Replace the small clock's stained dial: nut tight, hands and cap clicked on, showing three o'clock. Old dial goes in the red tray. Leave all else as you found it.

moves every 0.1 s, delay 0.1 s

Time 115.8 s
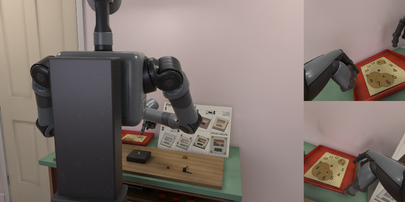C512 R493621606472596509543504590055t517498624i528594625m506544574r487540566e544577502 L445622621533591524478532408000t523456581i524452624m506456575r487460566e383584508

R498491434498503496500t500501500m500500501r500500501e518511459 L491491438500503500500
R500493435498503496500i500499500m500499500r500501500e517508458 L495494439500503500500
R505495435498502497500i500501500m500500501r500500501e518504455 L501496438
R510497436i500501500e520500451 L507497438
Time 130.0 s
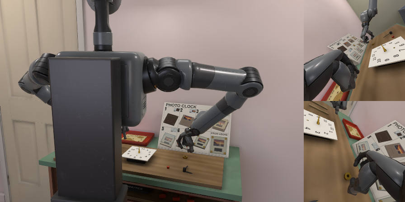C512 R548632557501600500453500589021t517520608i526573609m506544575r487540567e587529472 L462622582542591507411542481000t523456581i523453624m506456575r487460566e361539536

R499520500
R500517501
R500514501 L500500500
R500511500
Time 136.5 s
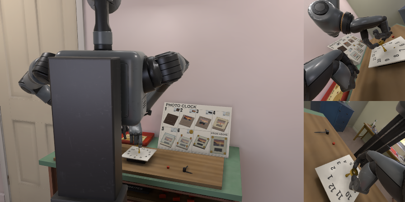C512 R484623551499600501510501400009t517528607i525563609m506545564r486542557e530517540 L462623582542591507411542481000t523456581i523453624m506456575r487460566e361539536

hold
R500500500
hold
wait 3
R500503500 L497502492501501498500
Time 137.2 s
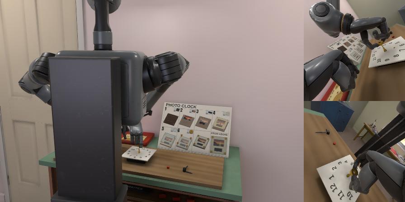C512 R484623552499600501510501400009t517528607i525563609m506545564r487542557e531517540 L462623582542591507411542481000t523456581i523453624m506456575r487460566e361539536

R500506499 L492505481501501496500
R499509499 L486508467501501494500
R499510499 L482510457501502491500
R500510499 L479513451502503489500
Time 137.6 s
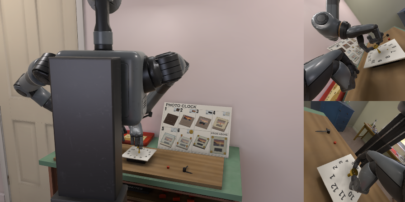C512 R484627552499600501510501400009t517528607i525563609m506545564r486542557e529520540 L458625572548587508414549483000t523456581i523453624m506456575r487460566e353544525

R500509500 L481514451502503489500
R500508500 L491514459501502491500
R501506500 L504512470500501495500
R501505500 L511509482500501498500
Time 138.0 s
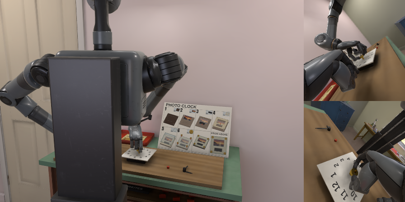C512 R484630551499600501510501400009t517528607i525563609m506545564r487542557e529523540 L453631553560580508421561488000t523456581i523453624m506456575r487460566e348551514

R501505500e497502501 L514505491
Re497499501 L513503495
L511501496
L506500498
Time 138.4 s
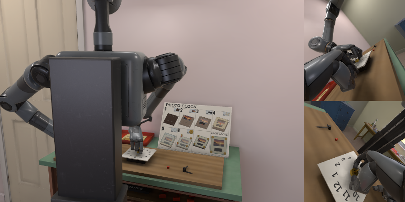C512 R484632551499600501510501400009t517528607i525563609m506545564r487542557e528523541 L459632549561579508422561488000t523456581i523453624m506456575r487460566e350555513

hold
hold
hold
R500501501500512500500t502507497i499491495r500501500
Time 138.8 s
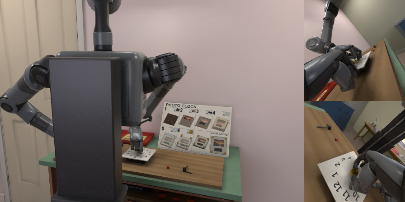C512 R484632551499600501510501400009t517528607i525563609m506545564r487542557e528523541 L460633548561579508422561488000t523456581i523453624m506456575r487460566e350556513

R499501501500525500500t502508497
R500501501500539500500
R500501502500551500500
R501501502500556501500
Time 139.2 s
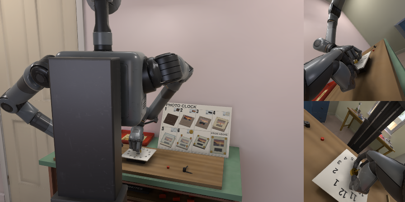C512 R484632552500600500456501410009t517528607i525563608m506545564r486543557e540524537 L460633548561579508422561488000t523456581i523453624m506456575r487460566e350555513

R502501502500556501500
R502500502500556500500
R502500502500557500500
R502501501501557501500
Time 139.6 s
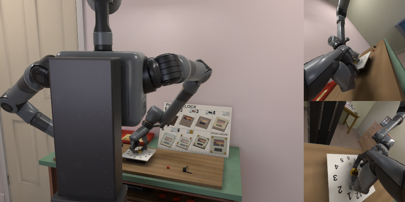C512 R485632553501600500403501474009t517528607i525563608m506545564r486543557e558524527 L460633548561579508422561488000t523456581i523453624m506456575r487460566e350555513

R502500500501557501500
R501500500501557500500
R501500500500557500500
R501500499500556500500
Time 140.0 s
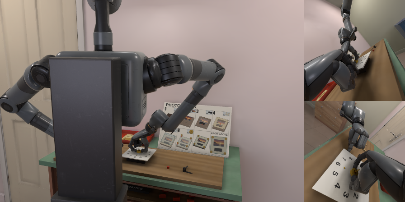C512 R486632553500600500418500557009t517528607i525563608m506545564r486543557e567523519 L460633548561579508422561488000t523456581i523453624m506456575r487460566e350555513

R501500499501556500500
R501500498501557500500
R501500498500557500500e488537502
R500500498500556500500
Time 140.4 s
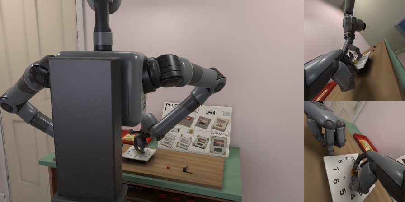C512 R487632553499600500489500599009t517528607i525563608m506545564r486543557e566536518 L460632548561579508422561488000t523456581i523453624m506456575r487460566e350555513

R499500498500556499500e473541508
R499500497500555499500
R499500497500551499500e470539502
R499500497500542499500
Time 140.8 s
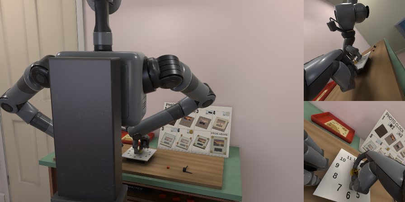C512 R487632552499600500564500577009t517528607i525563608m506545564r486543557e555553519 L460633548561579508422561488000t523456581i523453624m506456575r487460566e350556513

R499500498500531499500
R499500499500517500500
hold
hold
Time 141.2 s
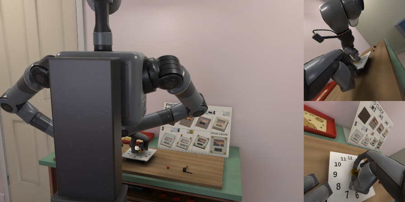C512 R487632551500600500584500554009t517528607i525563608m506545564r486543557e550560518 L460633548561579508422561488000t523456581i523453624m506456575r487460566e350556513

hold
hold
R499500500
R498500500
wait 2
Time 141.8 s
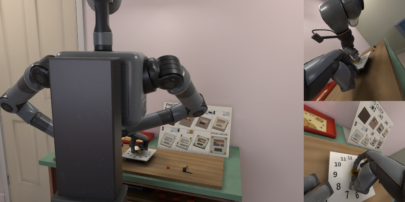C512 R487632551500600500584500555009t517528607i525563608m506545564r486543557e549560518 L460633548561579508422561488000t523457581i523453624m506456575r487460566e350556513

hold
R500499500t501504499i499495498
R500498500t501500500i500499500 Li500498501
R500498500t500499500i500501500
R500497500500498500500t500498500i500502500 Li500499500
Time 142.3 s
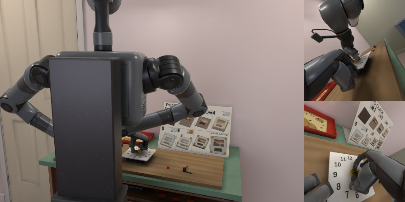C512 R486632551500600500584500555010t517527608i526564609m506545564r486543557e549560518 L460633548561579508422561488000t523456581i524452624m506456575r487460566e350556513

R500498500500489500500t500497499i500502499e506489504
R501499501500477499500i500502499
R501500502500463500500t500496500i500505500m500499504r500498504
R501500502500452500500m500500506r500498506e528463501
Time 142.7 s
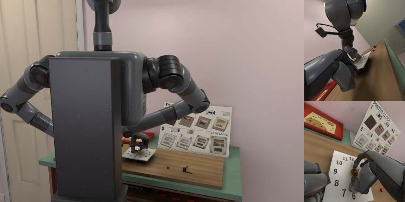C512 R486631552500600500561500579015t517524607i526567608m506545565r486543558e555553519 L460633548561579508422561488000t523456581i524453624m506456575r487460566e350555513

R501500501500447500500m500500506r500498507
R500500501500446500500m500500506r500499505e527458495
R499500501500446500500t501500500m500499505r500499504
R499500502499446500500e518463494
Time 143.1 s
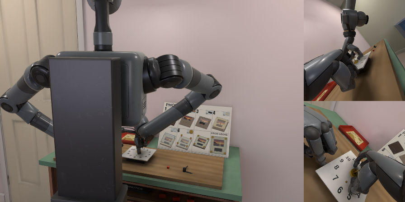C512 R486631553501600501485499599019t517522607i526570609m506544573r487540565e565535518 L460632548561579508422561488000t523456581i523453624m506456575r487460566e350555513

R500501501499446501500m500500502
R499500501499446501500e505474500
R499500501499446501500
R499500501499446501500
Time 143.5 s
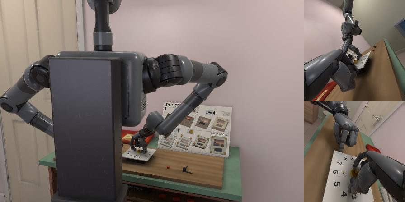C512 R486632553501600501418500557018t517522607i526570609m506544575r487540566e568524519 L460633548561579508422561488000t523456581i523453624m506456575r487460566e350555513

R498500500499446500500
R498500500499446500500e479499520
R498500500499446500500
R499501499499446500500
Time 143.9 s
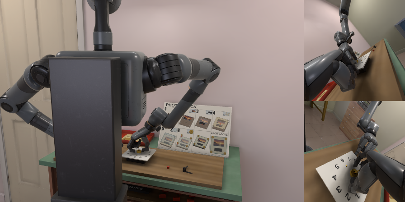C512 R485632553500600501402501479018t517522607i526570609m506544575r487540566e559523526 L460632548561579508422561488000t523456581i523453624m506456575r487460566e350555513

R498500500499446500500
R497499500500447500500
R497500499500447500500e455501523
R499500498499446499500
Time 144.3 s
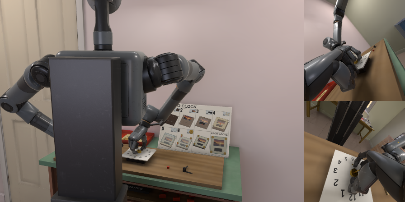C512 R484632552499600501448500415018t517522607i526570609m506544575r487540566e543524536 L460633548561579508422561488000t523456581i523453624m506456575r487460566e350555513

R499499498500446499500
R499500498500446499500
R499500498500446499500
R500500499500449499500
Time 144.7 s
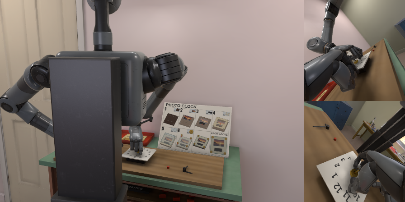C512 R484632551499600500526500404018t517522607i526570609m506544575r487540566e525523541 L460633548561579508422561488000t523456581i523453624m506456575r487460566e350555513

R500500500500458499500
R499500499500469500500e476491503
R499500499500483500500
R500500500
